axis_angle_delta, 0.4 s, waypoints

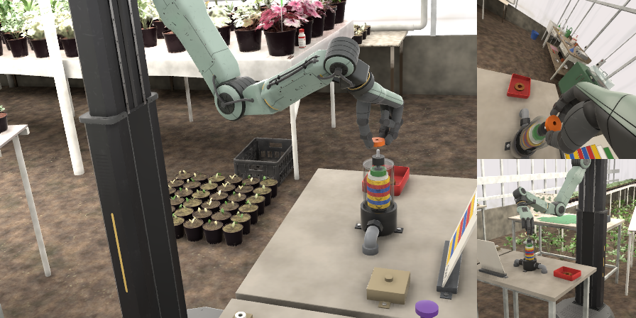R 656 -44 252, 0 -1 -100, 56 83 -1, 29, tips 20 31 148, 31 80 150, 8 79 149, -13 51 67. Base. Camera 973 -1481 815, -41 83 -37, 91 40 -9

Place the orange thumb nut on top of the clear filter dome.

position: 0.0 0.2 -0.1; rotation: 0.88 -0.19 0.43 0.4; gripper: 1.4; thumb: 0.2 2.0 -0.6; index: -0.2 -1.2 -0.4; middle: 0.0 -0.8 -0.3; ring: 0.0 0.0 0.0
base: 0.0 0.0 0.0
